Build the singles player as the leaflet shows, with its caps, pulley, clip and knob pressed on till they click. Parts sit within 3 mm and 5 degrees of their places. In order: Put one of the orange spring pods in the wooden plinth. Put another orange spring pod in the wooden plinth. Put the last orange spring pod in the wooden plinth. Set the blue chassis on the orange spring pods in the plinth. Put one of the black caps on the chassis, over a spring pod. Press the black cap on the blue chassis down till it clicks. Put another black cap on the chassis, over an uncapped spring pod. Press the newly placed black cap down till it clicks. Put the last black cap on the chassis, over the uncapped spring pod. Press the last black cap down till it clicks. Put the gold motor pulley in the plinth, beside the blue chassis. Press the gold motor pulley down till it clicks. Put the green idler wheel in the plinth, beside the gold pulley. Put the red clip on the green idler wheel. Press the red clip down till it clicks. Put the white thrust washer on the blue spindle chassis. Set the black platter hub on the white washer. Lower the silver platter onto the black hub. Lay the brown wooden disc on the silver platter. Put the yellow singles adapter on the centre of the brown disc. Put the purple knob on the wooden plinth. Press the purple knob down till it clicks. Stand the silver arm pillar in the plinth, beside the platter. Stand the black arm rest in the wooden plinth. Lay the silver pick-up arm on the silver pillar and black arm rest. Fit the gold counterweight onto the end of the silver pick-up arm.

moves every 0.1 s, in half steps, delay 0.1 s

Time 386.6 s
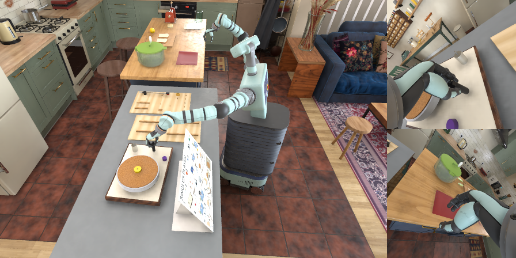C543 R531691725500600500413500548037t513514605i520564606m505564606e606690743 L445746483499600505593499538012t513474604i520450606m505450606e540698503

L504510502496506500500
L503512504
L504508502498504499500
L504502502
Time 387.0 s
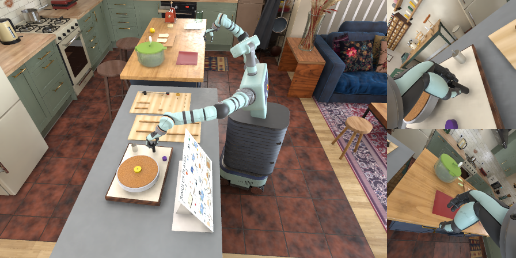C543 R532691725500600500413500548037t513514605i520564606m505564606e606690743 L445748483499600503594500535012t513474604i520450606m505450606e540698503

Lt500496499i500503499
Lt500499500i500501500m500501500
Lt500501500i500499500m500499500
Lt500501500m500498500
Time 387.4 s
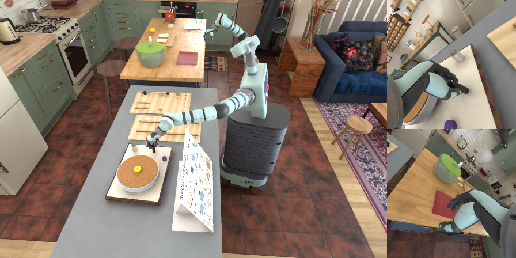C543 R532691725500600500413500548037t513514605i520564606m505564606e606690743 L445749483500600502594500534012t513475605i521450606m505450606e540698503

Lt500502500i500498500m500498500
Lt500502500i500497500m500497500
Lt500504500i500494500m500494500
Lt500502500
